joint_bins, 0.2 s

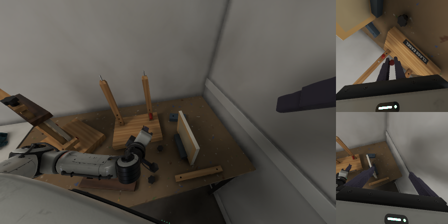R joints 15 137 49 136 -50 70 -111, 314 -180 1242, 64 0 -77, 0 -100 0, 128. L joints 29 47 -75 135 -20 -100 -33, 436 226 879, 82 26 -52, -58 40 -71, 17. Torso joints 377. Base. Head 16 45. Camera 148 22 1348, 68 19 -71, 28 -96 0

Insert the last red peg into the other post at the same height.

128 128 128 128 128 128 128 255 127 146 109 126 108 129 102 1 128 128 128 128 128 128
